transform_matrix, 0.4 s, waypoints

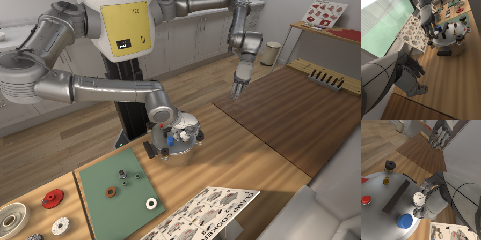R 626 -49 169, 1 -1 -100, 16 99 -1, 51, tips 13 18 134, 26 84 135, 7 85 135, -11 43 71. L 603 271 232, 0 0 -100, -57 82 0, 32, tips 15 -27 135, 26 -74 136, 7 -75 136, -11 -43 71. Base. Camera 956 -342 703, -55 44 -71, 61 79 2
right matrix: -0.988 0.157 0.009 0.626 0.157 0.988 -0.011 -0.049 -0.011 -0.010 -1.000 0.169; gripper: 0.051; thumb: 0.013 0.018 0.134; index: 0.026 0.084 0.135; middle: 0.007 0.085 0.135; ring: -0.011 0.043 0.071
left matrix: -0.819 -0.574 0.000 0.603 -0.574 0.819 -0.003 0.271 0.002 -0.003 -1.000 0.232; gripper: 0.032; thumb: 0.015 -0.027 0.135; index: 0.026 -0.074 0.136; middle: 0.007 -0.075 0.136; ring: -0.011 -0.043 0.071
base: 0.000 0.000 0.000

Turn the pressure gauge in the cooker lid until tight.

right matrix: -0.804 -0.594 0.001 0.624 -0.594 0.804 -0.003 -0.047 0.000 -0.003 -1.000 0.170; gripper: 0.047; thumb: 0.013 0.021 0.134; index: 0.025 0.080 0.135; middle: 0.007 0.082 0.135; ring: -0.011 0.044 0.071
left matrix: -0.819 -0.574 0.003 0.603 -0.574 0.819 -0.003 0.272 -0.001 -0.004 -1.000 0.232; thumb: 0.014 -0.027 0.134; middle: 0.007 -0.075 0.135
